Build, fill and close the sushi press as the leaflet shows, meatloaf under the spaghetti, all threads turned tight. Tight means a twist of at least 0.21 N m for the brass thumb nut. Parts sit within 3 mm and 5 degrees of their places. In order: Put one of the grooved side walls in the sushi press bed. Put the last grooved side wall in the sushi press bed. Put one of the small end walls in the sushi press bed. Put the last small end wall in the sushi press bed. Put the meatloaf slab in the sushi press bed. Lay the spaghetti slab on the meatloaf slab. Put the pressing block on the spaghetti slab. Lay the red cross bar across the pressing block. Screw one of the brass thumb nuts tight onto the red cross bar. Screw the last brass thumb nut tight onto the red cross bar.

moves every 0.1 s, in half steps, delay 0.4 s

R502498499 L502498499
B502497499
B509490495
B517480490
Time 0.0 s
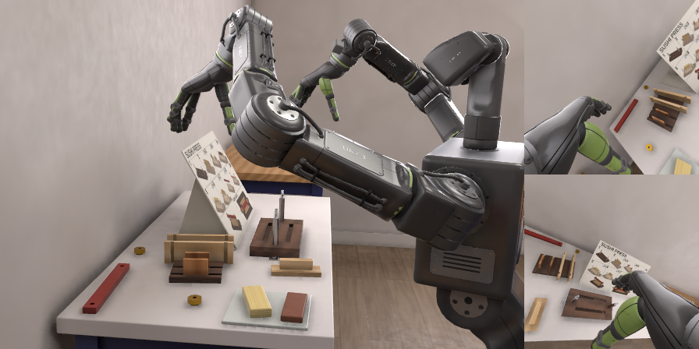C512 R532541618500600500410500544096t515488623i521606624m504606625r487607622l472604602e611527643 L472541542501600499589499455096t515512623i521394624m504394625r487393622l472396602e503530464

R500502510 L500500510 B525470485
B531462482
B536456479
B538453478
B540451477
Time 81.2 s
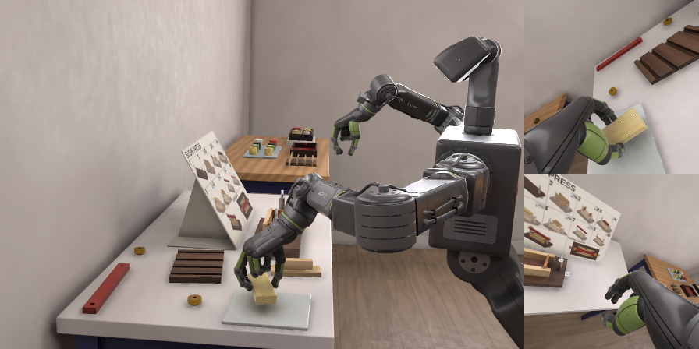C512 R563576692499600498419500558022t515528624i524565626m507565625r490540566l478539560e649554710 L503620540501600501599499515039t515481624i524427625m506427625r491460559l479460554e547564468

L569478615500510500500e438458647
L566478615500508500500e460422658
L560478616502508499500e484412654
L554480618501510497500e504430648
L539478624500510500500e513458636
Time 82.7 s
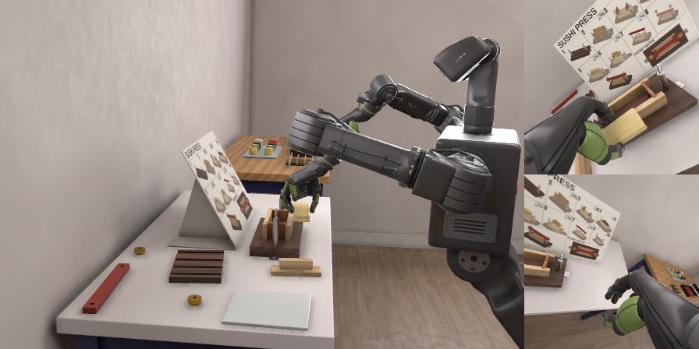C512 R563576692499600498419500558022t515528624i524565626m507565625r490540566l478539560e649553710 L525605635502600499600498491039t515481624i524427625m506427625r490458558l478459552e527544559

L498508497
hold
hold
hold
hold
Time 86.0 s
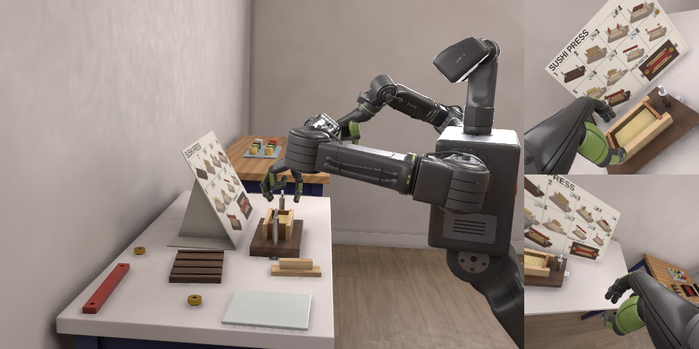C512 R563576693499600497419501558022t515528624i524565626m507565625r490540566l478539560e649554710 L516599637500600498596499473057t515489625i524418625m507418625r490459563l478461557e524553558

L528516418502564499500r500501501
L523518414502564499500
L516520414501564497500
L503524416501562497500
L491528419499560498500
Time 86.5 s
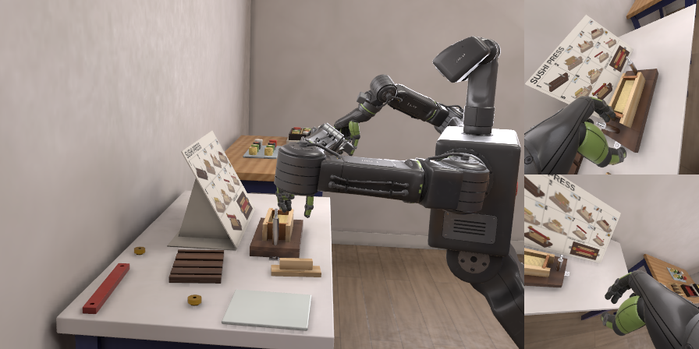C512 R563576692499600497419501558022t515528624i524565626m507565625r490540566l478539560e649554710 L524603615500600498565499424057t515489625i524418625m507418625r490459565l479461559e519557525

L481532423500552500500
L477536431500540500500e534516440
L484540455500522500500
L493540483
L499526496
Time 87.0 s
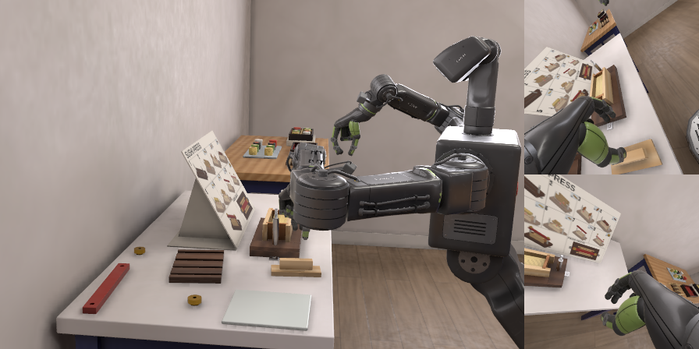C512 R563576692499600498419500558022t515528624i524565626m507565625r490540566l478539560e649554710 L525610592501600499512499401057t515489625i524418625m507418625r490460566l479461559e526564495

hold
hold
hold
hold
hold
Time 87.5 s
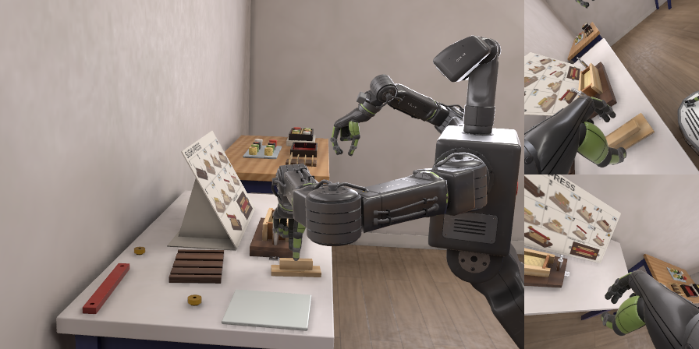C512 R563576692499600498419501558022t515528624i524565626m507565625r490540566l478539560e649554710 L522619585501600499499499400057t515489625i524418625m507418625r490460566l479461559e531569486

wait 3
L504510499500502500500t500495500i500505500m500505500
L507520500
L506526501i500505500m500505500
L503526501t500496500i500505500m500505500
L502518499t500496500i500505500m500505500
Lt500496500i500505500m500505500
Lt500496500i500505500m500505500
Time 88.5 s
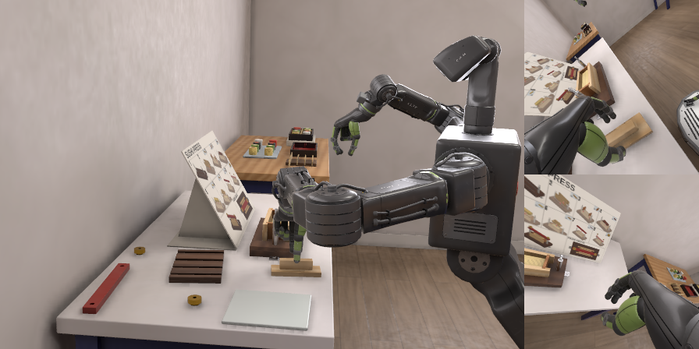C512 R563576692499600498419500558022t515528624i524565626m507565625r490540566l478539560e649554710 L523621585501600499498499400050t515486625i524421625m507421625r490460566l479461559e531570487

Lt500495500i500505500m500505500
Lt500495500i500506500m500505500
L501500497t500494500i500506500m500505500
Lt500494500i500506500m500505500
Lt499494500i500506500m500505500
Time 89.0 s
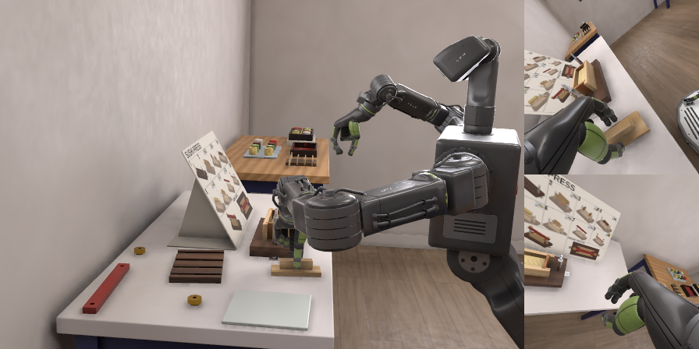C512 R563576692499600498419500558022t515528624i524565626m507565625r490540566l478539560e649554710 L523625585501600499498499400037t515480625i524429626m506429625r490460566l479461559e531572487

Lt499494500i500506500m500505500
Lt500494500i500506500m500505500
Lt500499500i499501500m500505500
Lt500495499i499503499m500502499
Lt501489497i499506498m500503498r500500499l500500499
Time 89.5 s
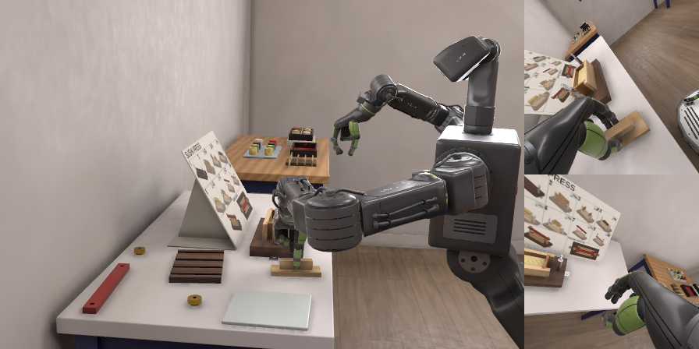C512 R563576692499600498419500558022t515528624i524565626m507565625r490540566l478539560e649554710 L523625585501600499498499400020t515472625i524438626m506437625r490460566l479461559e531572487

Lt501484495i499508497m499505497r500500497l501500497
L502494499t502483495i498509497m499507497
L503472501t502484495r500500497l501499497
L506444505501496502500r500500497
L514422527501478502500l500500498e485460517
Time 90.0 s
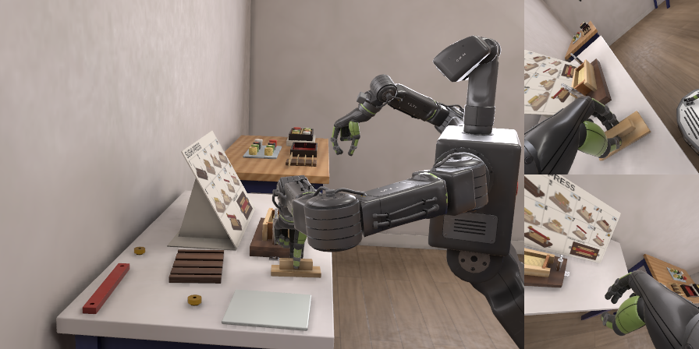C512 R563576692499600498419500558022t515528624i524565626m507565625r490540566l478539560e649554710 L523625585501600499498499400014t515469625i524441626m507440625r490460565l478461559e531572487

L521410549500460500500r500500497l500500498e472452541
L522414567500446500500
L515426579500436500500i499509497r500499497l500499498
L504442584502432499500
L491444589502432499500
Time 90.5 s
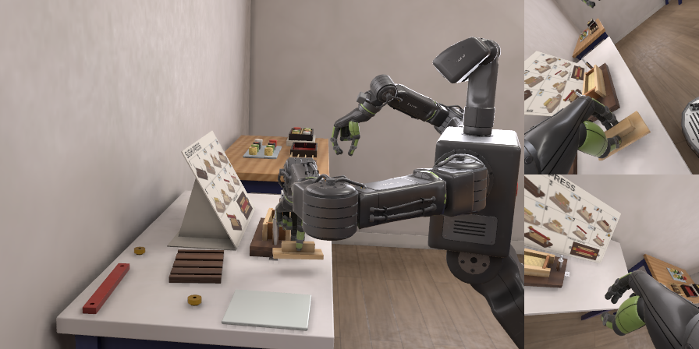C512 R563576692499600498419500558022t515528624i524565626m507565625r490540566l478539560e649554710 L525613589501600499509499400013t514468625i523441626m506440625r490460561l479460555e530567488

L479450590502434499500r499499499l500499498e481450627
L473456589500434500500e494448630
L468460588501434502500e507458634
L465466590501434502500r500499499e518464633
L463488591502434499500e528482633
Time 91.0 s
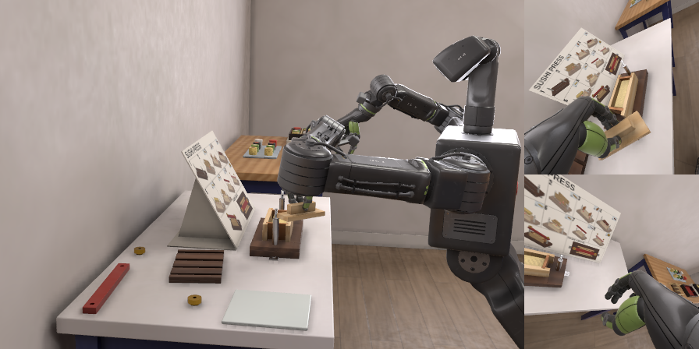C512 R563576692499600498419501558022t515528624i524565626m507565625r490540566l478539560e649554710 L526595612501600499563499423013t514468625i524441626m506440625r490459557l479459552e520554515

L462512589502438499500e536500630
L472548565501458502500e527524593
L483574536501478502500e513542554
L491574511e501540523
L497554499
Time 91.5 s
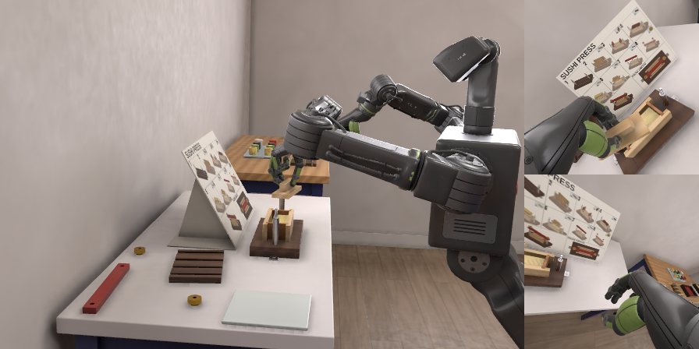C512 R563576692499600498419500558022t515528624i524565626m507565625r490540566l478539560e649554710 L517588637502600500596498474013t514468625i524441626m506440625r490458556l478458551e524544551

L502528496
L503508498
hold
hold
L501498497501498502500
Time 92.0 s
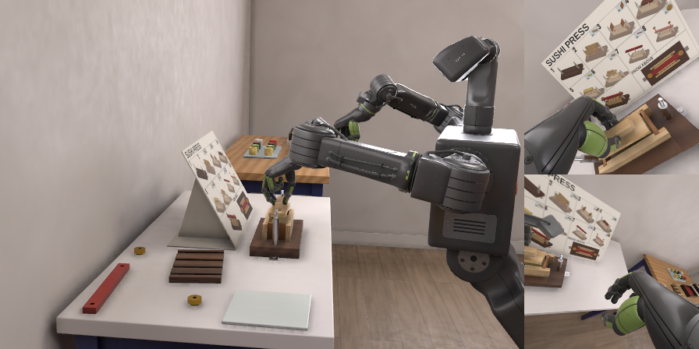C512 R563576692499600498419500558022t515528624i524565626m507565625r490540566l478539560e649553710 L513605645501600501599499489013t514468625i524441626m506440625r490458556l478458551e527552564

L499502496502496506500
L501504497503494508500e501516504
L501504497
L501504497e498522501
L501504497e499516503
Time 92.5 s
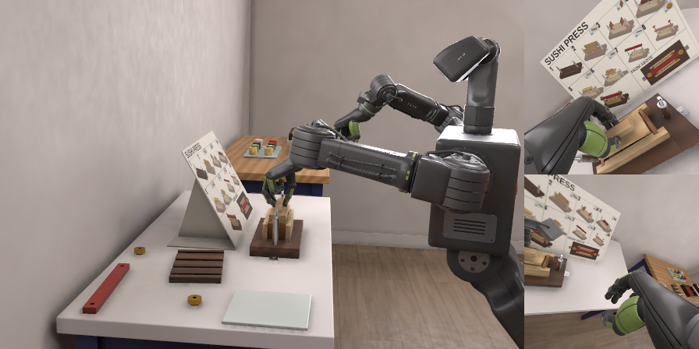C512 R563576692499600497419500558022t515528624i524565626m507565625r490540566l478539560e649554710 L513605645500600501599500490013t514468625i524441626m506440625r490458556l478458551e527552565

L502506496
L501508497
L501508497
L502506499
L503506498
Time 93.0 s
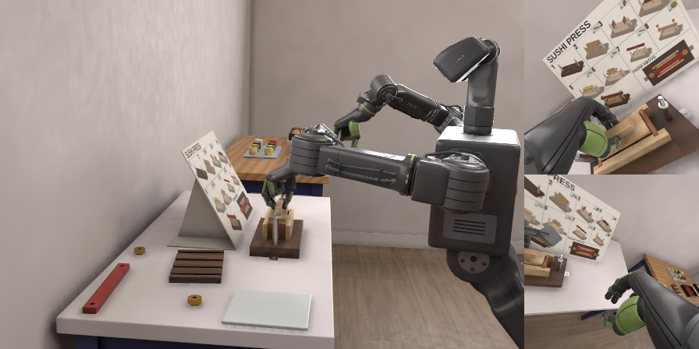C512 R563576692499600498419501558022t515528624i524565626m507565625r490540566l478539560e649554710 L513607645497600502600503492013t514468625i524441626m506440625r490458556l478458551e527557565

L502506496
L501506497
L501504497
hold
hold
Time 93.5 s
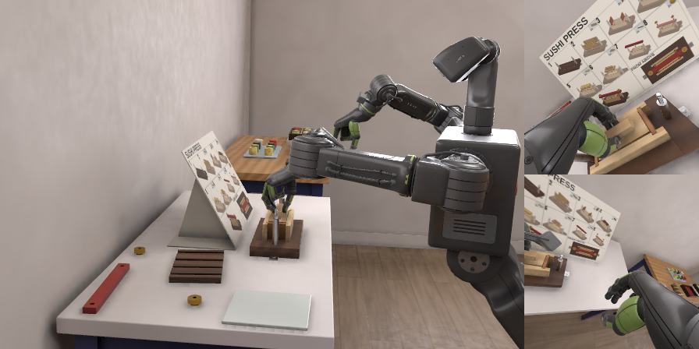C512 R563576692499600498419500558022t515528624i524565626m507565625r490540566l478539560e649554710 L513610645497600502600503492013t514468625i524441626m506440625r490458556l478458551e527558565

L501498497
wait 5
L502496496t501492498i499505499m500504499
L502494496t500499500i500501500m500501500
Lt500502500i500498500m500498500
L502492499t500504500i500496500m500496500
L502476499t500507499i500490499m500492499r500501502l500501501
L502456499t501505499i500492499r500501504l500501504
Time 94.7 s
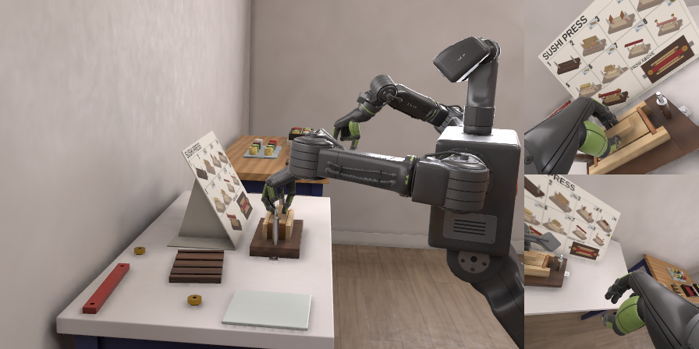C512 R563576692499600498419501558022t515528624i524565626m507565625r490540566l478539560e649554710 L513610645497600502600503492014t515468625i524440626m506440626r490458556l478458551e527559565

L501434497t501502500i500496500m500496500l501502506
L502424496r500501506l500500504
L502432496l500500503
L501450497r500501505l500500502
L501474497r500500502
